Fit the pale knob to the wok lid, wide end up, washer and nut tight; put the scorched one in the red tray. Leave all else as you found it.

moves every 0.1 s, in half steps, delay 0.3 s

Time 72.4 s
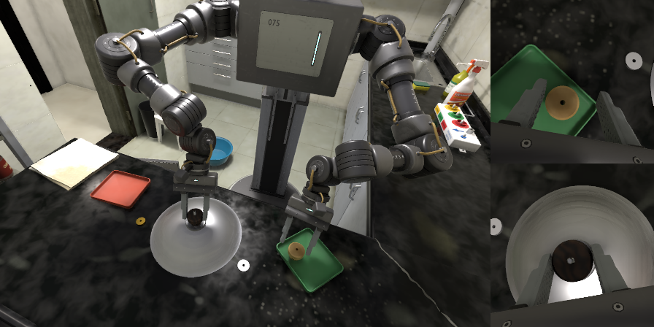C543 R476645347497586449400500506044e426562409 L546648330474583450412500547061e625597368

hold
hold
R500496500 L502504501
R500490500 L502508501
R500478500 L502516501
R500468500 L502520501
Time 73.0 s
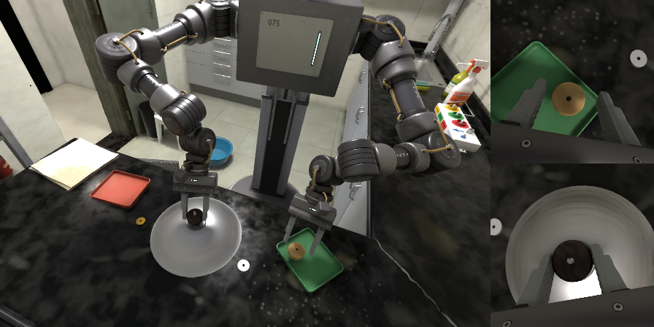C543 R476645347497586449400500506044e426562409 L546648330474583450412500547061e627595367

R500456500499502502500 L502526501
R500450500 L502528501
R500448500500504500500 L501528503
R496450502500508500500 L499522502
R486458507500514500500e501464496 L500514500
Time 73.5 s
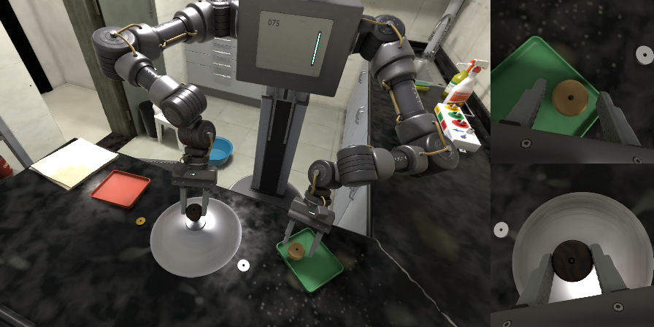C543 R476637347497586449400500506044e426556408 L547654330474583451412500547061e628598369

R471468515500518500500e495466504 L500508500
R449482526502520501500
R431494539502520501500 L499500502500500500474
R414508546500522500500
R404518552500522500500
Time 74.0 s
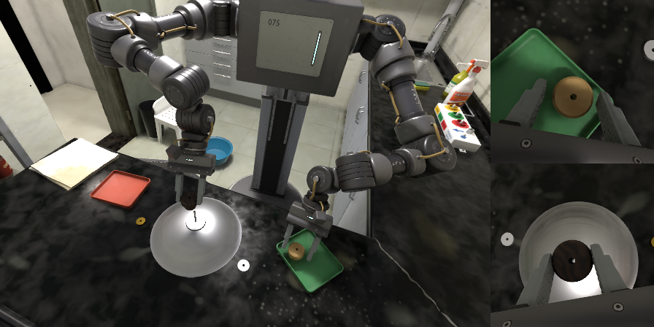C543 R472628349492586449401500516044e425549408 L547657330474583451412500547061e629599371

R399528555500522500500
R399530555500522500500 L500500500
R399534558500522500500
R400536557500522500500e443516575
R399536555500522500500
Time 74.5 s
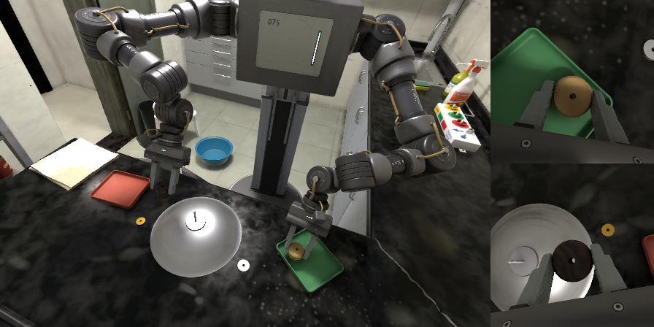C543 R450631361483586452406500533044e413550420 L547657330474583451412500547044e629599371

R398536557500522500500
R398534557500522500500
R400534557500520500500
R412530550500518500500
R424526543500516500500
